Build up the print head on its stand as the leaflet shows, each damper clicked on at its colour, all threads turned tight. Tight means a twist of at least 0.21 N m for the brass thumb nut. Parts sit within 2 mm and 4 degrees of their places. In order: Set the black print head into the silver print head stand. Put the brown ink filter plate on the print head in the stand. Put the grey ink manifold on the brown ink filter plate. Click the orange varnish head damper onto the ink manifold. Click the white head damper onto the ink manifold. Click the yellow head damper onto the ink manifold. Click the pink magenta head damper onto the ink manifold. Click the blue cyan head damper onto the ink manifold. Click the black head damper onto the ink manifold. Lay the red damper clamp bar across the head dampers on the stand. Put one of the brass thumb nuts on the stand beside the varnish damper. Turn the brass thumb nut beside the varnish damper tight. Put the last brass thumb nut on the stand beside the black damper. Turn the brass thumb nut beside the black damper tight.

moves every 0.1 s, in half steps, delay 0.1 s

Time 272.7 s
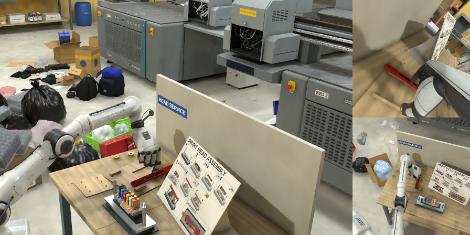C522 R474745701489599511568515428048t521519677i521614678m509562606r486557594l470556585e389687634

R499508497
R499506497
R500506496
R499496497
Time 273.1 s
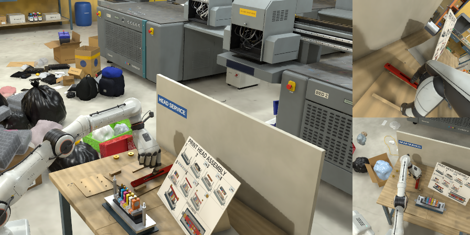C522 R475747700490599511568515428048t521519677i521613678m509562606r486557594l470556585e389687634

Ri500501500
hold
hold
hold
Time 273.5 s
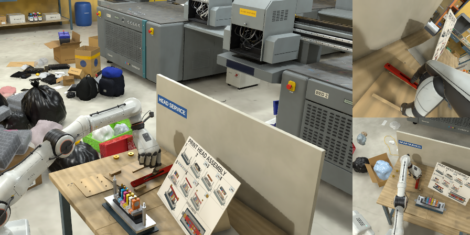C522 R475747700489599511568515428048t521519677i521614678m509562606r486557594l470556585e389687634

hold
R501500494
R505502491
R507504490
R507506490
R507506490
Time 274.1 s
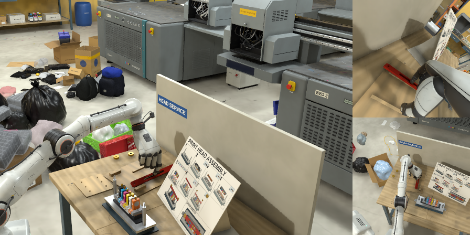C522 R476748700489599511568515428047t521519677i521612678m509562606r486557594l470556585e390687634

R508506489i499505501
R509506487i499508501
R512506486i499510501
R512506486i499513501
